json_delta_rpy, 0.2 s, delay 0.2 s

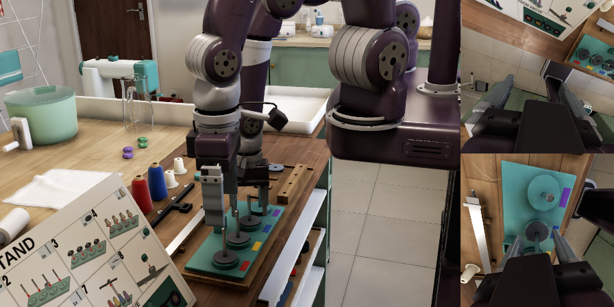R 333 54 67, 0 0 -100, -94 -34 0, 62. L 244 412 283, 0 -1 -100, 18 -98 1, 94. Base. Camera -40 1059 650, 35 -86 -38, -93 -36 -4

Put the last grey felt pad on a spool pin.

{"right": {"position": {"x": 5.2, "y": -43.0, "z": 4.2}, "rotation": {"roll": 0.0, "pitch": -0.1, "yaw": -2.5}}, "left": {"position": {"x": -0.3, "y": 0.0, "z": 0.1}}}
